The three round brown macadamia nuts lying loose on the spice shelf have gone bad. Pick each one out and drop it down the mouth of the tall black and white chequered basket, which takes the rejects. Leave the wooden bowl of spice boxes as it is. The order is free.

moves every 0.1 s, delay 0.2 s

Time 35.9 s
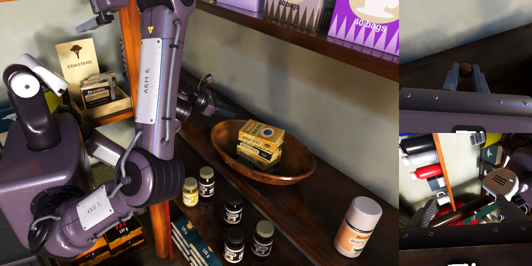C536 R438531400422541548526590466110e479586335 L533645485589543517514512402023e442688452

L488486514512488491500e485514507
L487487514512488492500e486512510
L486486513513488493500e489508511
L484485512513488493500e491506510
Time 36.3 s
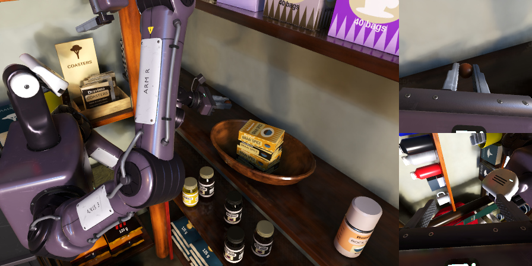C536 R438531400422541548526590466110e479586335 L528639491588526539533526409023e436693456

L482484510512488494500e495504505
L480482510512487495500e498501504
L478480509513487496500e500500501
L477479508513487497500e501501490
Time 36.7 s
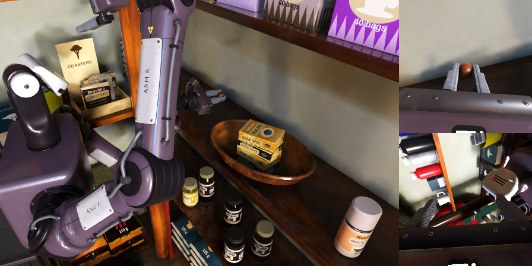C536 R438531400422541548526590466110e479586335 L521633496581509558551538423023e433695459

L476477506513486497500e502500484
L474475505513486497500e503499483
L472474504512486499500e504498485
L471473502512486500500e506496491
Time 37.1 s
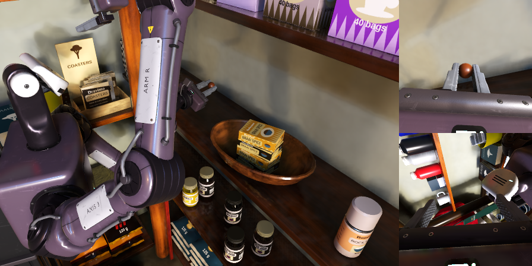C536 R438531400422541548526590466110e479586335 L511623499567493574567548444023e434695453

L470471500512486500500e506495493
L470470499512485500500e507494495
L468469497512485501500e507493495
L467469494512486502500
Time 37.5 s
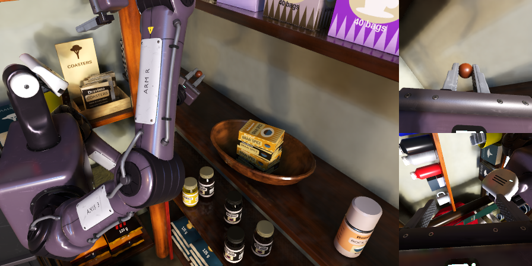C536 R438531400422541548526590466110e479586335 L498611500550478584576557469023e437693449

L466468493511486502500
L465468492511485503500e508493500
L463469490511485503500e507493500
L461469488511485503500e505495499
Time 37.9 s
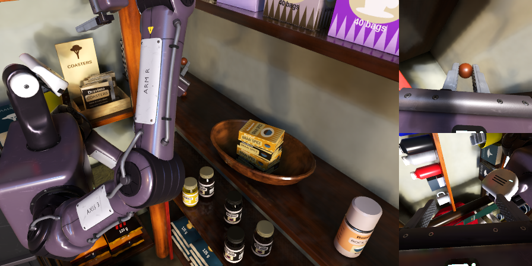C536 R438531400422541548526590466110e479586335 L484597497532465588578563497023e440690449

L459467488511485503500e507493501
L458466488510485504500e509491499
L456466489508484505500e511487500
L454466491507484505500
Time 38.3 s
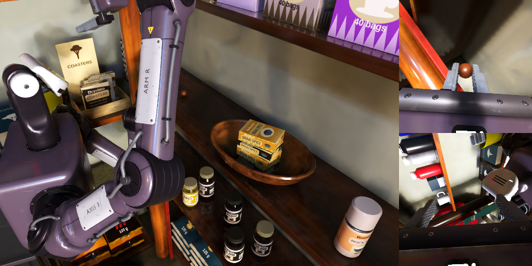C536 R438531400422541548526590466110e479586335 L466583492515452586572565524023e444686448

L453466494505485505500
L453468499502486505500
L452471507499488504500
L452474514498489503500
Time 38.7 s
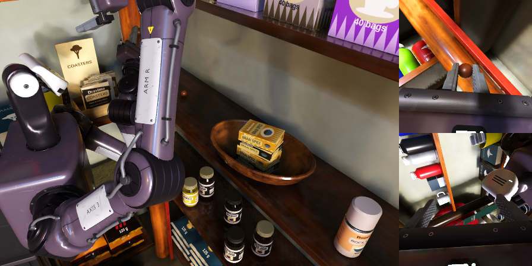C536 R438531400422541548526590466110e479586335 L447569489499446584559568544023e451676449

L453481522496491502500e515466507
L455488530494494500500e513467508
L458494537492497498500e511466507
L462499541491500496500e509466506
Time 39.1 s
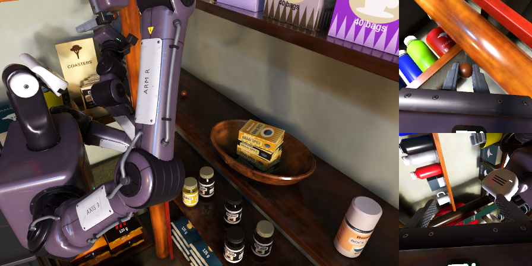C536 R438531400422541548526590466110e479586335 L424560500489453587550573546023e458661451

L466504544490501495500e506465507
L470508545489503494500e505465508
L473512547489504493500e502465511
L476515548488505492500e500465513
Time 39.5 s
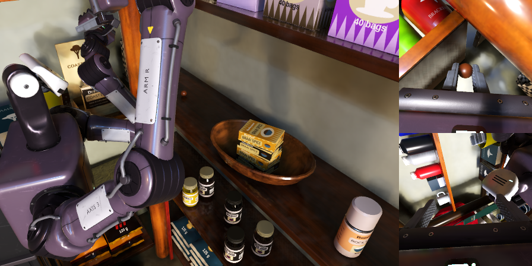C536 R438531400422541548526590466110e479586335 L412561517488466593556575535023e461644454

L481518549488507491500e499465509
L486521548488508490500e497466506
L493523544488509489500e495470510
L499525540488510488500e494473511
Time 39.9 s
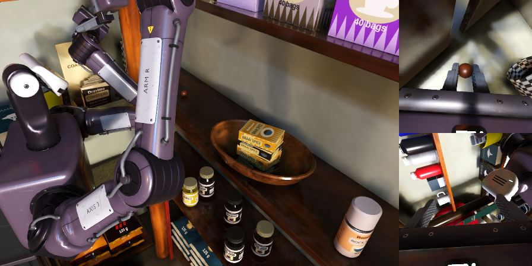C536 R438531400422541548526590466110e479586335 L404569539494484599568572516023e461628459

L504525537489510488500e494474502
L508524533489510488500e494475499
L513523529488509488500e493477500
L515523526488509489500e491475498
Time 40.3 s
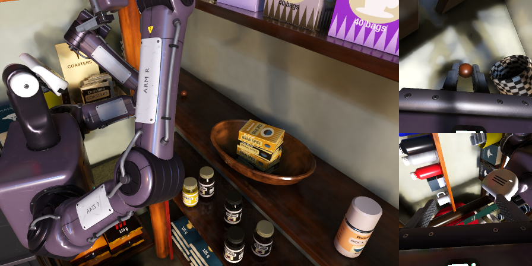C536 R438531401422541548526590466110e479586335 L405580555507501600580559494023e457615461

L517522523488509489500e490474497
L519520521488509489500e488474497
L520519520487508489500e487475500
L521518519487508489500e484473500
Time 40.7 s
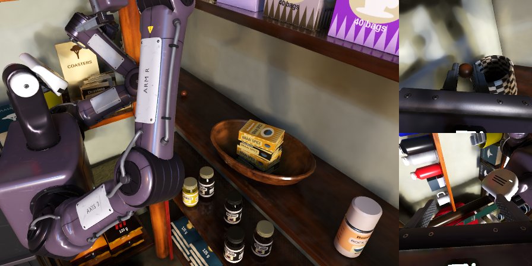C536 R438531400422541548526590466110e479586335 L413589567522517596587542473023e453603460

L520517520487507489500e480470501
L518516520487507490500e477470504
L515514519488506491500e477474509
L511511518490505492500e480482514
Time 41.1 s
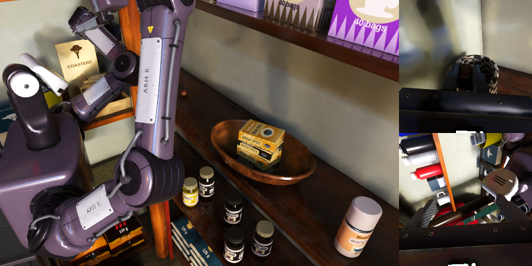C536 R438531400422541548526590466110e479586335 L422597576537531588588521456023e444590462

L508508515492503494500e483487513
L505506511494502496500e485488508
L502502505497501497500e490492504
hold
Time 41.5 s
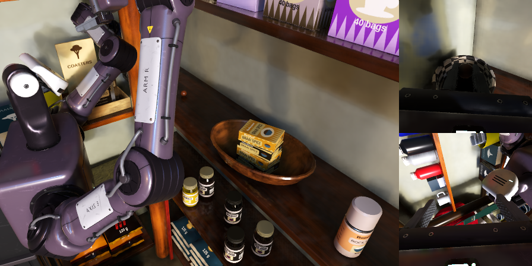C536 R438531401422541548526590466110e479586335 L427602583544538581586506450023e435582466

L499499497500500500500
hold
hold
hold
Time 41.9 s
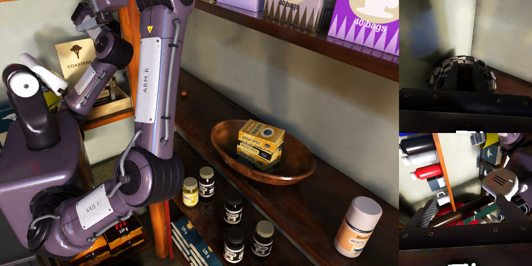C536 R438531401422541548526590466110e479586335 L427602584545538581586505449023e434582467

hold
hold
L499498498
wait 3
L499499498500500500517
hold
hold
L499499499
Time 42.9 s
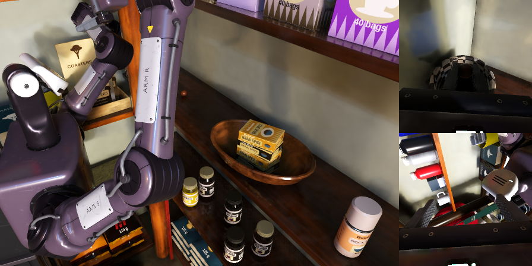C536 R438531401422541548526590466110e479586335 L427602583545538581586505449023e435582466

hold
hold
hold
hold
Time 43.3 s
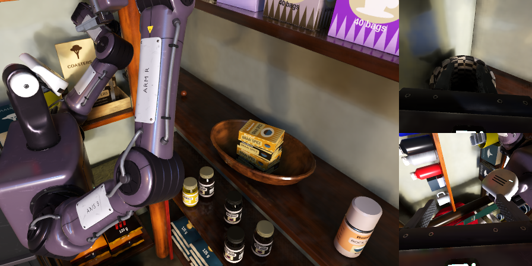C536 R438531401422541548526590466110e479586335 L427602583545539581586505449040e434582467

hold
hold
hold
hold
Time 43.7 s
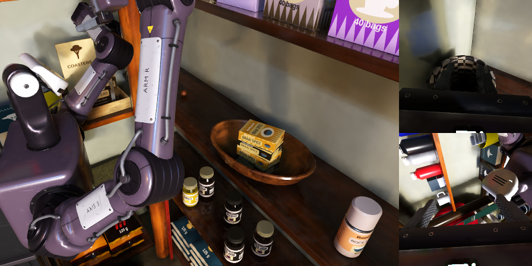C536 R438531401422541548526590466110e479586335 L427602583545539581586505449040e435582467

hold
hold
L497496494504499503500
L495492490508498506500
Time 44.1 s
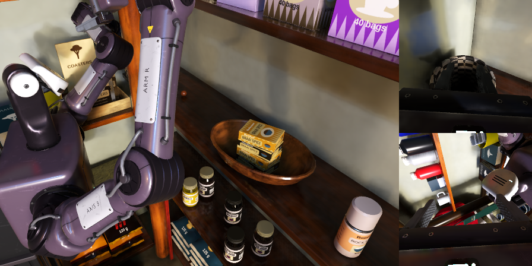C536 R438531401422541548526590466110e479586335 L427602583545539581586505449040e434582467

L494489487511497508500
L492487486513496510500
L491485488514496512500
L489483490513496512500
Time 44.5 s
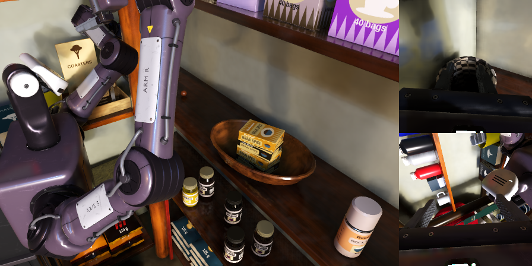C536 R438531401422541548526590466110e479586335 L424598579537530588587523455040e441586459

L486481493513495512500
L483481495513495513500e515518495
L482480495512495513500e517524505
L480480495511494513500e518529512
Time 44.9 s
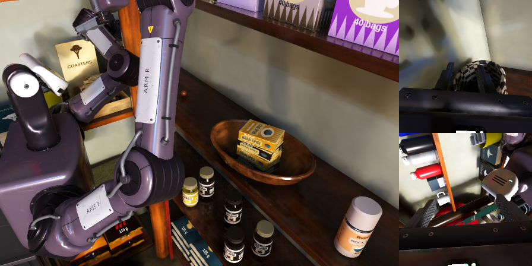C536 R438531400422541548526590466110e479586335 L418589575525517595582550470040e447592455

L477480492511494514500e516529516
L474479488511493514500e511524513
L471480481510493514500e509522511
L469481474509492514500e507518507
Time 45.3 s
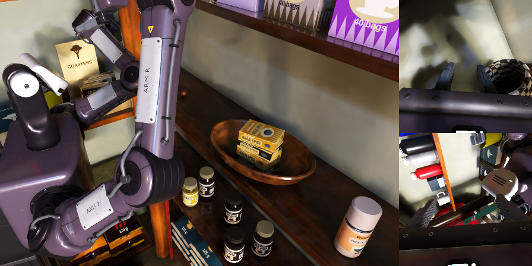C536 R438531401422541548526590466110e479586335 L410582572515506599573567485040e453603460

L470483467508491514500e506514499
L472485461507491515500e507511489
L477487457506490515500e508517491
L483488454505490514500e510525497
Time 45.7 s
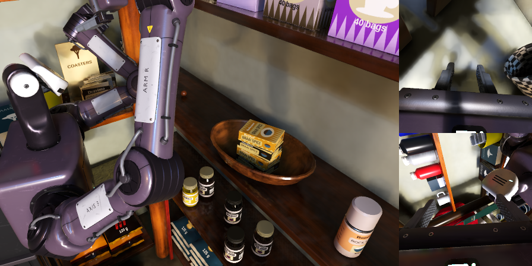C536 R438531401422541548526590466110e479586335 L397575559502496600556583503040e455609460

L491490455504489515500
L498491457503489515500
L505491457503489514500e509541498
L511491458502489514500e507544503
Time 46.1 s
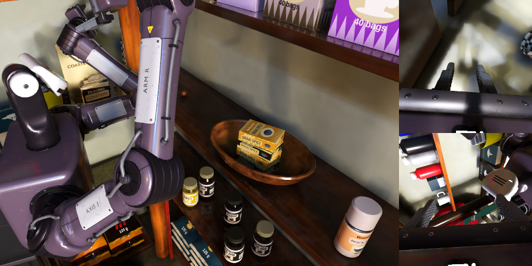C536 R438531401422541548526590466110e479586335 L393570539488487598535592516040e459620456

L517493462502489515500
L521494463502489515500
L524494463502488515500
L526494464501488515500
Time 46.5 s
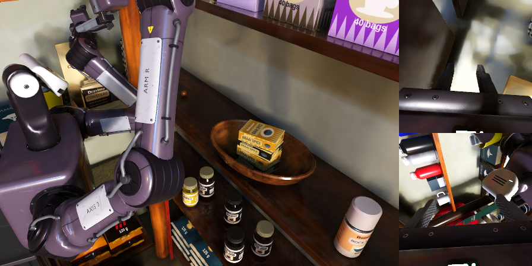C536 R438531400422541548526590466110e479586335 L401567521476480595510597523040e462638454

L529495465501488515500
L531496467502489515500e493535501
L533497469502489515500e492532500
L534497471501488515500e492528494
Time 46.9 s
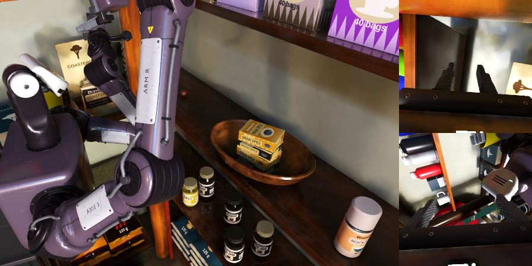C536 R438531400422541548526590466110e479586335 L414565506465470589484595525040e460655453

L536497474501488514500
L538497477502489514500
L540497481502489515500
L542498485501488515500
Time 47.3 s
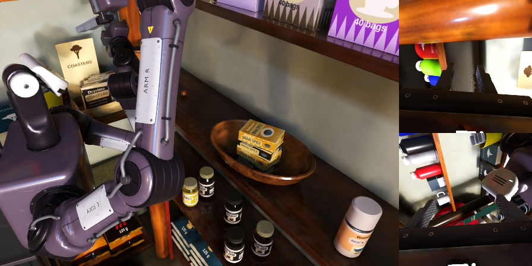C536 R438531400422541548526590466110e479586335 L430564494458460581459588522040e456665451

L543498490501488514500
L544498494501488514500
L545498500501488514500
L545498506500488513500
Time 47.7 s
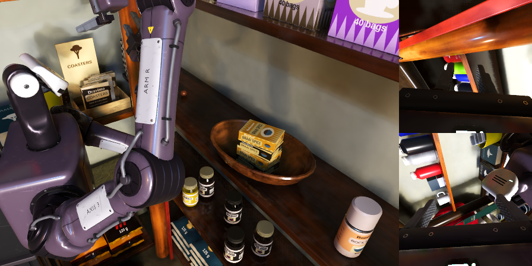C536 R438531400422541548526590466110e479586335 L450563489454449572437576514040e455668452

L542499513498487513500
L537501521496487512500
L529503530494487510500
L522505537493486509500e506483501
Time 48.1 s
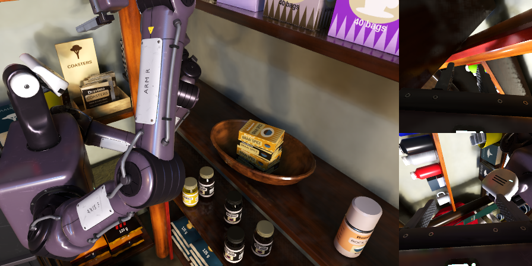C536 R438531400422541548526590466110e479586335 L469563494451441564422563498040e457664453

L513507544490486507500
L505509549488487505500e505478501
L498512551487488504500e505477504
L493515551486489502500e504474506
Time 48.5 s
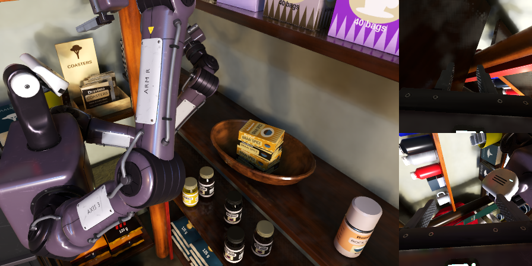C536 R438531400422541548526590466110e479586335 L477566512444444561419552472040e459655454

L488517551486490500500e505472504
L485519550485491499500
L484523547484492497500
L483526544484493495500e501463505
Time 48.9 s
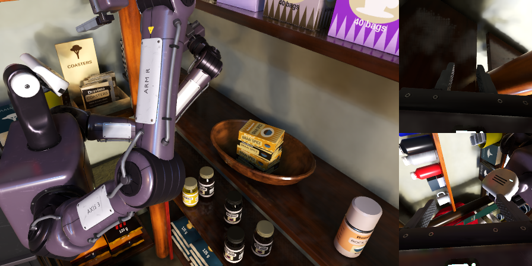C536 R438531400422541548526590466110e479586335 L472575537433459562426541447040e461644457

L485529536484494494500
L488531528483495493500
L493530518483496491500
L497530510484497490500
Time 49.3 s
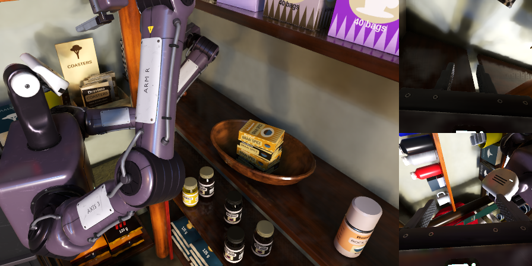C536 R438531400422541548526590466110e479586335 L468587551425478563434534433040e461628459

L501531502484499490500
L505532497483500490500
L508532491484500489500
L509533487484500489500
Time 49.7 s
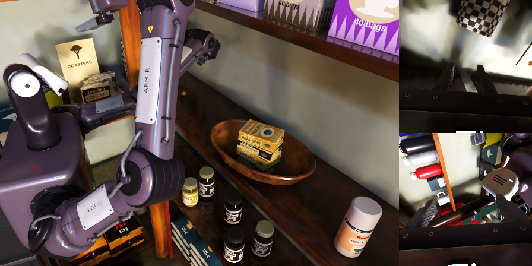C536 R438531400422541548526590466110e479586335 L469600553422504562440525424040e457613459

L510535483484500490500
L512536481484500489500
L513537479484500489500
L513537478484501489500
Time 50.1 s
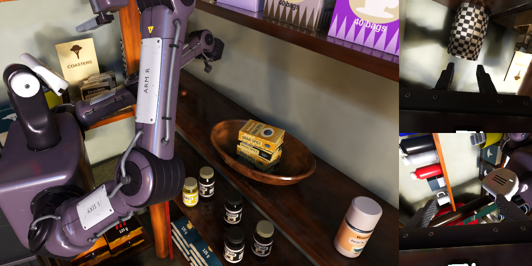C536 R438531400422541548526590466110e479586335 L474615547425531558444516419040e454604456

L514538478485501489500
L514537478485501489500
L513534480486501489500
L512529484489500491500
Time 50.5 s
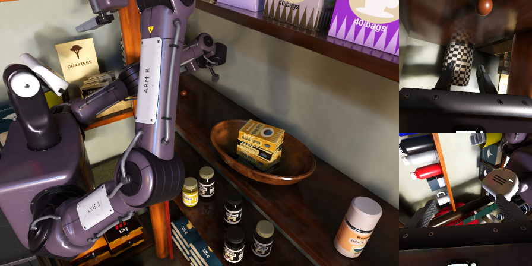C536 R438531400422541548526590466110e479586335 L481632537432555549444505417040e451598455

L509523488491500493500
L506516492493501495500
L502508496496501497500
hold
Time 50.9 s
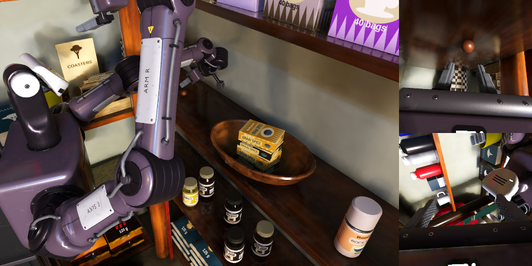C536 R438531400422541548526590466110e479586335 L485642532439568541444500417040e449595457

hold
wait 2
L499500499
L498504500
L495511502
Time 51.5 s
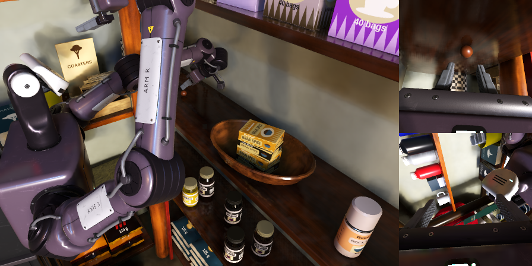C536 R438531400422541548526590466110e479586335 L486643532440569540444499417040e448595458

L492516504501500499500
L492518504
L493517504
L494514503
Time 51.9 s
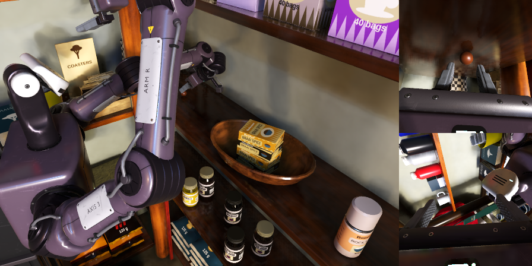C536 R438531400422541548526590466110e479586335 L483649533441570541444500417040e450597455

L496508502
L497503500
hold
hold
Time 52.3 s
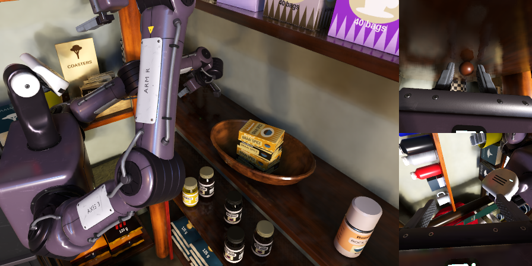C536 R438531400422541548526590466110e479586335 L482653534441570541444500417040e451598455

hold
L499499500500500500460
hold
hold
hold
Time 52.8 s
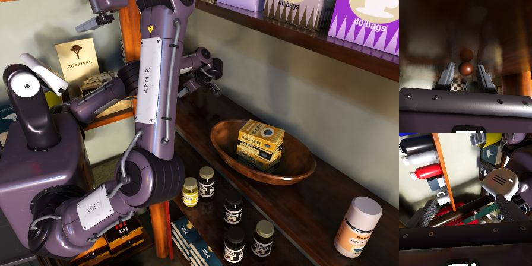C536 R438531400422541548526590466110e479586335 L482653534441570541444500417040e451598455

L498500499
hold
hold
hold
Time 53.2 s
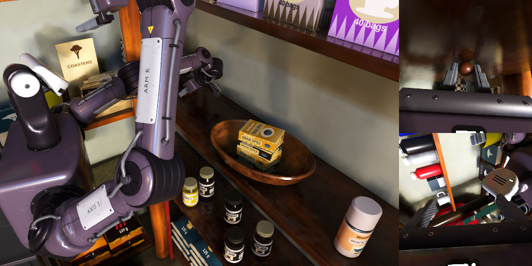C536 R438531400422541548526590466110e479586335 L482653534441569541444500417026e451598454

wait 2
L501487502502500501500
L502473505505500502500
L499465513510500503500
L494463521514499505500
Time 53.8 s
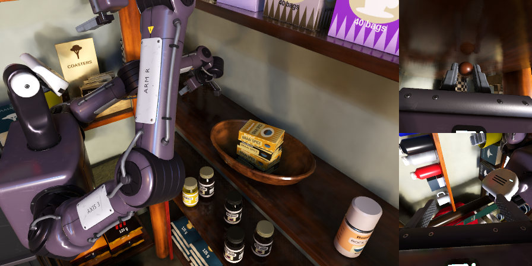C536 R438531400422541548526590466110e479586335 L483648535440567543444502417026e451598455

L490463527516499506500
L488464530517500506500
L488465529518500506500
L488465527519500506500
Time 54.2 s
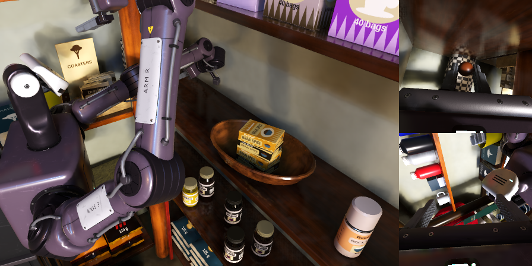C536 R438531400422541548526590466110e479586335 L480632546434551556444517419026e453603455

L488465524519501506500
L489465521518501505500
L491465517518501505500
L492465514518502505500
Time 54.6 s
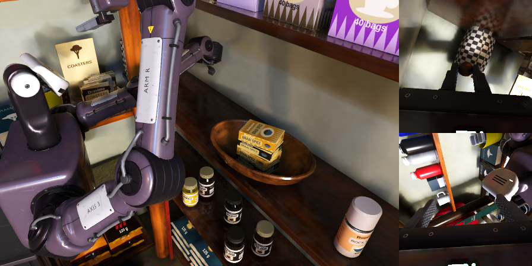C536 R438531400422541548526590466110e479586335 L475616557431528567442533426026e457611455

L493464509519502505500
L495463504519502504500
L498464498518503504500
L499463493518504505500
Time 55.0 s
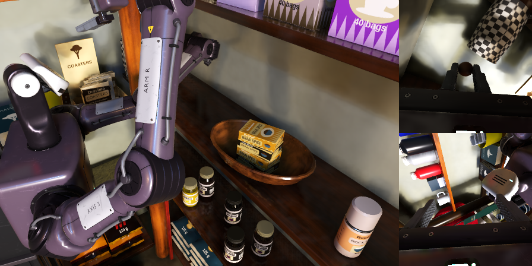C536 R438531400422541548526590466110e479586335 L473601562432504573437548439026e460621455

L501462487518504505500
L503462481518504505500
L505463474518504505500e503527499
L506464467518505505500e500530502
